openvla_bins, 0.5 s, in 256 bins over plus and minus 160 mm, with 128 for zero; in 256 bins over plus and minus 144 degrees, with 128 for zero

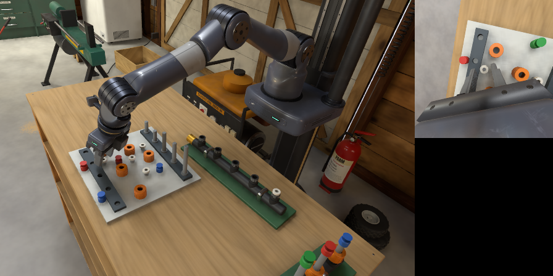R -284 51 779, -39 64 66, 40 -53 75, 34. Base. Camera 577, 10 -79 -60

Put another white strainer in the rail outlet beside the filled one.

128 131 130 128 128 128 79 128 128 128
